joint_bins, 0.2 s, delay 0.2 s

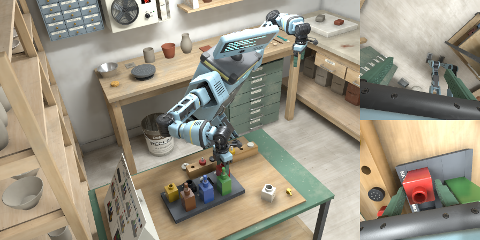R joints -35 79 67 112 86 -96 -49, 344 -549 92, -1 -1 -100, 88 -48 0, 62. L joints 20 117 30 121 123 -92 40, 368 364 278, 0 0 -100, 0 -100 0, 110. Torso joints 390. Base. Camera 966 -1540 1238, -54 62 -58, 80 60 -10

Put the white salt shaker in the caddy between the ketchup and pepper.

131 154 125 104 138 130 112 153 128 128 128 128 128 128 128 255 128 128 128 128
